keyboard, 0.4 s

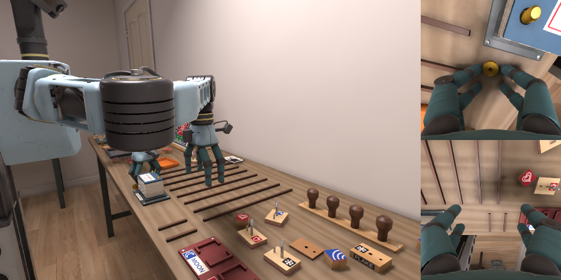R -26 231 627, -1 100 0, 52 1 -86, 94, tips 19 -55 131, 19 55 131, -19 55 131, -19 -55 131. L -252 342 875, 1 100 0, -69 1 -72, 29, tips 18 23 131, 19 -22 131, -19 -23 131, -19 23 131. Base. Camera 357, -1 22 98, 100 4 0

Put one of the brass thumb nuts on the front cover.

L> x8 thumb 0 -4 0 index 0 4 0 middle 0 4 0 ring 0 -6 -1
